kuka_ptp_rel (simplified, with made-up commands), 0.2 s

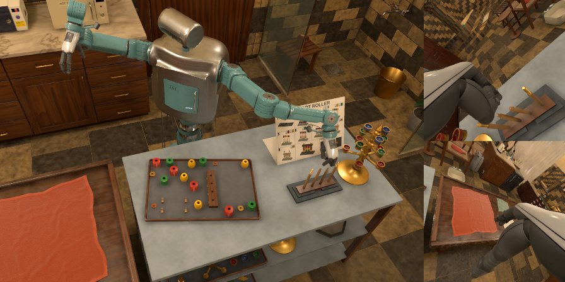R joints 122 58 -54 93 84 -115 31, 445 -363 1315, 0 0 -100, 100 0 0, 96, tips 15 -12 123, 21 106 124, 4 106 125. L joints 112 42 91 67 -68 -73 -76, 296 791 1022, 0 0 -100, -77 -64 0, 0, tips 21 -44 80, 17 -48 125, 6 -44 74. Torso joints 290. Base. Camera 1449 569 2281, -64 -18 -75, -35 94 7

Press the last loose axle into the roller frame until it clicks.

L: PTP_REL {A1 -0.43, A2 0.19, A3 0.60, A4 0.31, A5 0.37, A6 0.18, A7 -0.65}
